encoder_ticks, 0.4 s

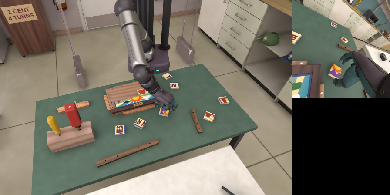R joints 29 33 37 93 21 50 -84, 541 103 896, 0 0 -100, 26 97 0, 58, tips 15 10 125, 24 84 125, 7 83 125, -10 41 66, -22 39 59. Torso joints 557. Base. Camera 1212 -4 1675, -69 1 -73, 2 100 0
2373,2418,2475,3104,2285,2621,1087,58,15,10,125,24,84,125,7,83,125,-10,41,66,-22,39,59,557,0,0,2048

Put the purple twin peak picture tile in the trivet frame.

2370,2452,2471,3123,2281,2577,1065,58,15,10,125,24,84,125,7,84,125,-10,41,65,-21,40,59,557,0,0,2048
